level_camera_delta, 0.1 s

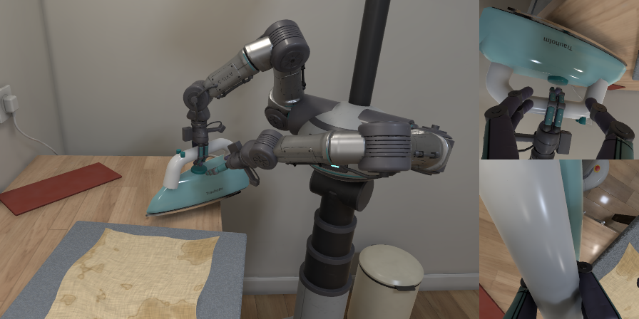R -81 421 867, 0 100 -1, 58 -1 -82, 0, tips 0 6 90, 8 -9 92, -8 -7 92. L -28 401 814, -58 54 61, -65 14 -74, 54, tips 0 33 96, 8 -32 97, -8 -32 97. Camera 1386, 2 42 91, 100 -5 0

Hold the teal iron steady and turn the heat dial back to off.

R501501500500500500500t500521482i500484487m500478481 L500500500500500500501t500501500i500499500m500499500
